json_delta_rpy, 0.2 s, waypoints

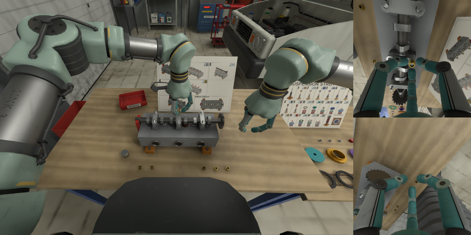R 398 -258 1040, 0 0 -100, -100 1 0, 24, tips 0 -20 147, 17 10 147, -17 10 146. L 507 -11 1019, 0 0 -100, 82 58 0, 21, tips 0 19 147, 16 -9 146, -16 -9 147. Base. Head 0 48. Camera 105 -2 1416, 67 0 -75, 0 -100 0

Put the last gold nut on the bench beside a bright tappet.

{"right": {"position": {"x": 0.1, "y": 0.0, "z": 0.3}, "rotation": {"roll": 0.1, "pitch": 0.0, "yaw": 0.5}, "thumb": {"thumb_x": 0.0, "thumb_y": -0.8, "thumb_z": -0.3}, "index": {"index_x": 0.5, "index_y": 0.1, "index_z": -0.2}, "middle": {"middle_x": -0.8, "middle_y": 0.2, "middle_z": -0.2}}, "left": {"position": {"x": -0.7, "y": 0.3, "z": -0.5}, "rotation": {"roll": 0.0, "pitch": 0.1, "yaw": -34.5}, "grip": 0.14, "thumb": {"thumb_x": 0.0, "thumb_y": -0.6, "thumb_z": 0.1}, "index": {"index_x": -0.8, "index_y": 0.5, "index_z": 0.0}, "middle": {"middle_x": -0.4, "middle_y": 0.4, "middle_z": 0.0}}, "base": {"forward": 0.2, "left": 0.0, "turn_left": 0.0}, "head": {"pan": -0.1, "tilt": -0.1}}
